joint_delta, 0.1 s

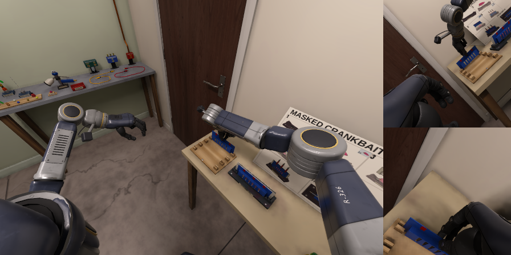R joints -7 86 -103 45 59 -79 96, 647 0 79, 0 0 -100, 81 -59 0, 0, tips 15 41 125, 23 53 126, 6 53 125, -9 40 61, -21 39 56. L joints 77 54 -53 83 96 -86 -56, 483 362 163, 21 -26 -94, -61 72 -34, 30, tips 15 -24 124, 24 -69 125, 6 -70 125, -10 -40 66, -21 -39 60. Torso joints 586. Base. Camera 115 24 614, 71 19 -68, 26 -97 0

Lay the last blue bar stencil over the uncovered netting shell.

R504514510508504486492500t501510497i499494498m500497498r500500498l500501499 Lt500500500i500500500m500500500r500500500l501500500 B500500500
